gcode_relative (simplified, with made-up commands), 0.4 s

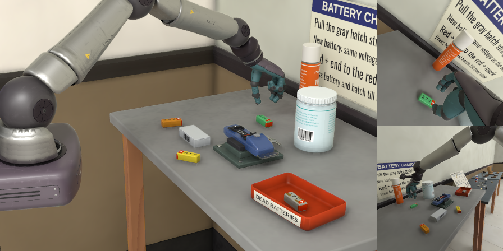R 682 406 1049, 0 0 -100, 96 26 0, 36, tips 14 21 124, 23 72 125, 7 72 125, -10 40 66, -21 39 60. Base. Camera 192 -1206 1633, 15 92 -37, 99 -17 -1

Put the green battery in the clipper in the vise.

G91 G1 X-3.4 Y4.1 Z-42.0 A0.0 B0.1 C0.5 S36.0
